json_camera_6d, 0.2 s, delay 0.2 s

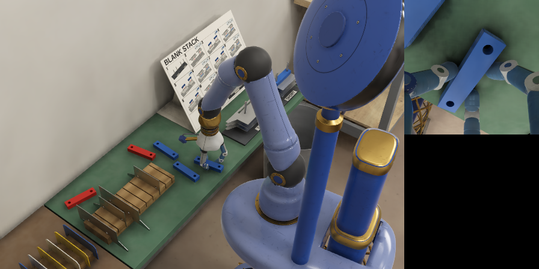R 27 94 1855, 1 72 70, 45 -63 63, 33, tips 0 -26 147, 22 13 146, -19 12 147. Base. Camera 1379, -1 -72 -70
{"arm": {"position": [0.027, 0.094, 1.855], "rotation": [-0.891, -0.308, 0.334, 0.454, -0.626, 0.634], "gripper": 0.033, "thumb": [0.000, -0.026, 0.147], "index": [0.022, 0.013, 0.146], "middle": [-0.019, 0.012, 0.147]}, "base": [0.000, 0.000, 0.000]}

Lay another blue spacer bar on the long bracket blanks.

{"arm": {"position": [0.027, 0.090, 1.851], "rotation": [-0.891, -0.308, 0.334, 0.454, -0.626, 0.634], "gripper": 0.004, "thumb": [0.000, -0.012, 0.142], "index": [0.008, 0.005, 0.141], "middle": [-0.008, 0.004, 0.140]}, "base": [0.000, 0.000, 0.000]}
